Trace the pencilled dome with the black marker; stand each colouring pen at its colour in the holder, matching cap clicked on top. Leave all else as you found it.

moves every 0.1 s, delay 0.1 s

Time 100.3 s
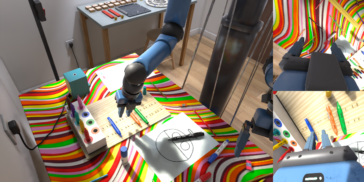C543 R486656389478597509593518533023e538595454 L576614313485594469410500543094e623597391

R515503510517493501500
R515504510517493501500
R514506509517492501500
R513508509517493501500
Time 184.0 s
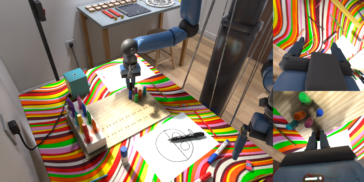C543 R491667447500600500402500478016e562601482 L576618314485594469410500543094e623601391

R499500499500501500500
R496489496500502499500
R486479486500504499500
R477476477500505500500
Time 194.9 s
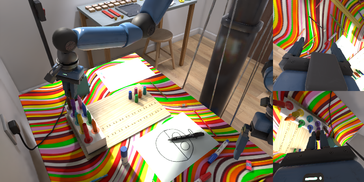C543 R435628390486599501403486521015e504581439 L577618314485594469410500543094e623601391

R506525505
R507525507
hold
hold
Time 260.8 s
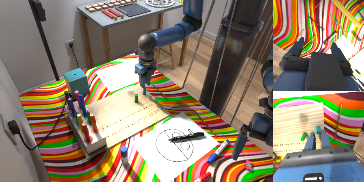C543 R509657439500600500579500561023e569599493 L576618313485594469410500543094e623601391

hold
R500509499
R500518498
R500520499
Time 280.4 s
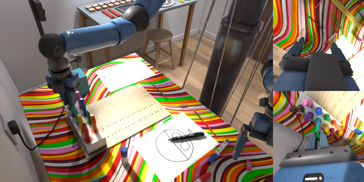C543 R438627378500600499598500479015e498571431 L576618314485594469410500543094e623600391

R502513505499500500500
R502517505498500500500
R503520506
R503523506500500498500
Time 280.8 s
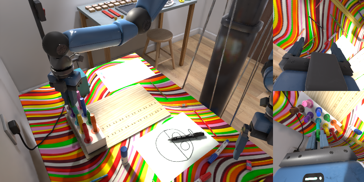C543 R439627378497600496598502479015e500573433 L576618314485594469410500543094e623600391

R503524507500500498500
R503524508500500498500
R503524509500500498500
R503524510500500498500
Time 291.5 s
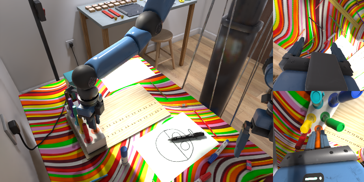C543 R458649370499600500535501594017e510575430 L576615313485594469410500543094e623597391

R500453500501496500500
R500452500501496500500
R498453504500496500500
R496459509500496499500
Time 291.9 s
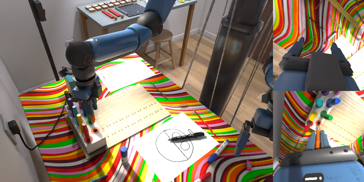C543 R458629370499600500529501596017e511575430 L576614314485594469410500543094e623597391

R493473519501496499500
R489488527501497500500
R489497527500498500500
R491500521500498500500
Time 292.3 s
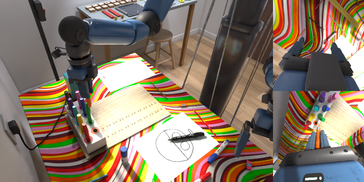C543 R455614377500600500523500597017e509576433 L576614313485594469410500543094e623597391

R495500511
R499500503
hold
hold
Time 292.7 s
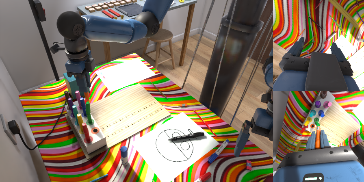C543 R453614383500600500521500598017e508578436 L576614314485594469410500543094e623597391

hold
hold
hold
hold
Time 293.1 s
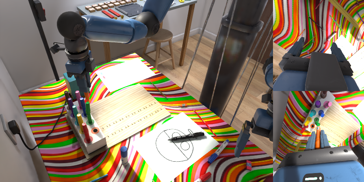C543 R453614383500600500521500598017e508578436 L576614314485594469410500543094e623597391

hold
hold
R498503500
R497507499499500499500
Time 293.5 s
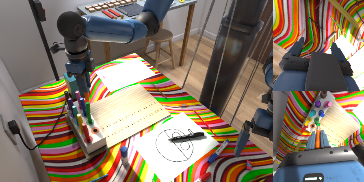C543 R453614383500600500521500598017e508578436 L576614313485594469410500543094e623597391

R497508500
R499507500
R499505498498500501500
R500504496496500501500 L500500500
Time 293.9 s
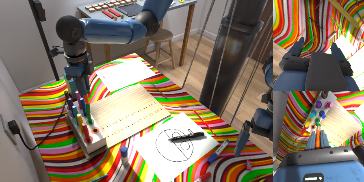C543 R452617382500600499521501598017e508578436 L576614314485594469410500543094e623597391

R500504496496500501500
R499505496497500500500
R499506496
R499508496
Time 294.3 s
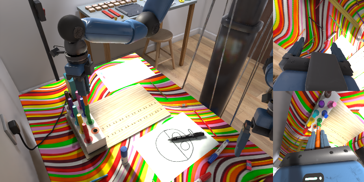C543 R451617381499600493521507598017e508578437 L576614314485594469410500543094e623597391

R500510496501500500500
R500513496502500499500
R500517496503500498500
R500520496503500498500
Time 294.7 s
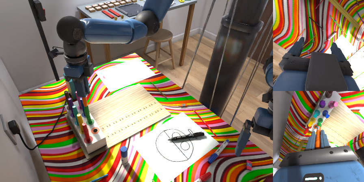C543 R451617380499600495521505598017e508577436 L576614314485594469410500543094e623597391

R500522496503499498500
R500523496503499498500
R500524497504500498500
R499524497504500497500
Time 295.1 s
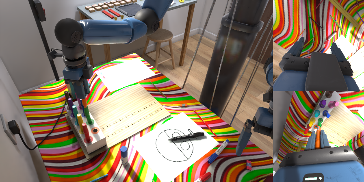C543 R451617378499600499521501598017e506575433 L577614314485594469410500543094e623597391

R500524497504500497500
R500525498504500497500
R500525498504500497500
R500525498504500497500
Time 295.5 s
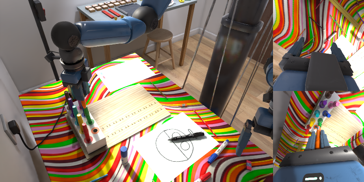C543 R450617376499600504521496598017e505571430 L577614314485594469410500543094e623597391

hold
hold
hold
hold
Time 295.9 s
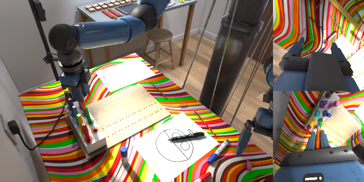C543 R450617375500600507521493598017e504569427 L577614314485594469410500543094e623597391

R501525503501500497500
R501525503502500497500
R502525503
R503525502
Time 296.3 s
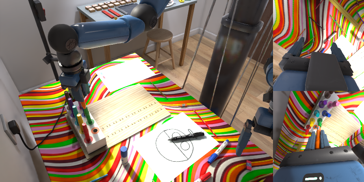C543 R450617375500600508521492597017e504568427 L577614314485594469410500543094e623597391

R502525503
R500525503
R498525504
hold
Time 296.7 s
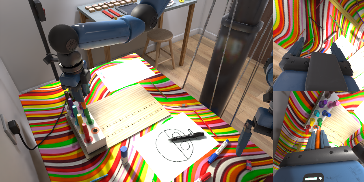C543 R450617375500600508521492597017e504568427 L577614314485594469410500543094e623597391

R500525503
R502525503
hold
R501521503
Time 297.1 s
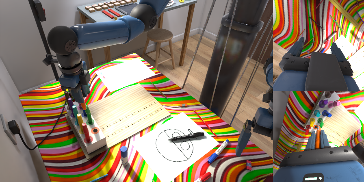C543 R450618374501600508521492597017e503568427 L577614314485594469410500543094e623597391

hold
hold
R501522507
R501523509
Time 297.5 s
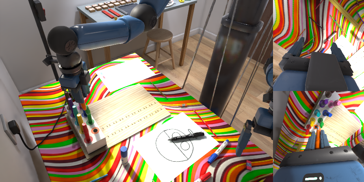C543 R450618374501600508521492597017e503568427 L577614314485594469410500543094e623597391

R502523510500500499500
R503523510499500499500
R503523511499500498500
R502523511500500498500
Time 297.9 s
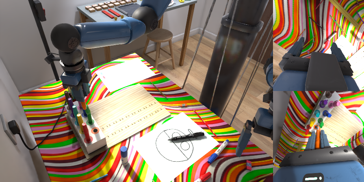C543 R451618376500600503521497598017e505571430 L577614314485594469410500543094e623597391

R502523510
hold
hold
R501514506
R500506506503500498500
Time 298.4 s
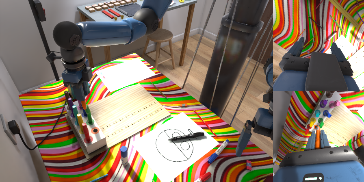C543 R451618377499600501521499598017e506573432 L577614314485594469410500543094e623597391

R500503508500500498500
R502501511498500499500
R503498509
R502495505
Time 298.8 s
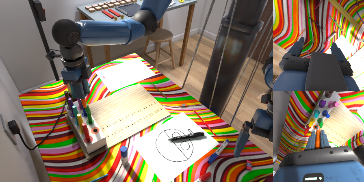C543 R451617379501600499521501598017e507576434 L575615313485594469410500543094e623597391

hold
hold
hold
R500500500
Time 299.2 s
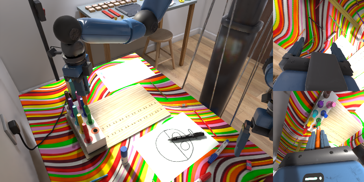C543 R451616380501600500521500598017e507576434 L576614314485594469410500543094e623597391

hold
hold
R502502502496500501500
R504506503493500503500
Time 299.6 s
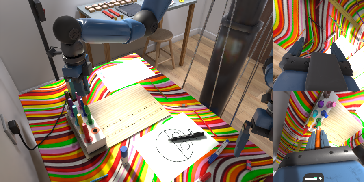C543 R451616380501600500520500598017e507576434 L576614313485594469410500543094e623597391

R503509502
R501511501
R501514501
R501516502
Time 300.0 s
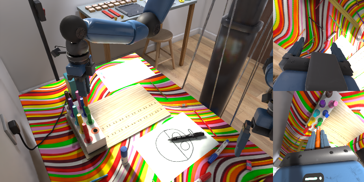C543 R452617380497600492520508598017e509579437 L576614314485594469410500543094e623597391

R500519502
R500522502501501498500
R501523503
hold
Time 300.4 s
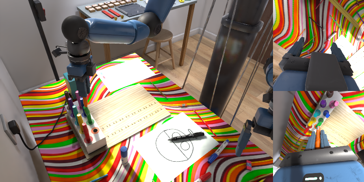C543 R452617380496599491521510597017e510580438 L577614314485594469410500543094e623597391

hold
hold
R500516503
R500509503
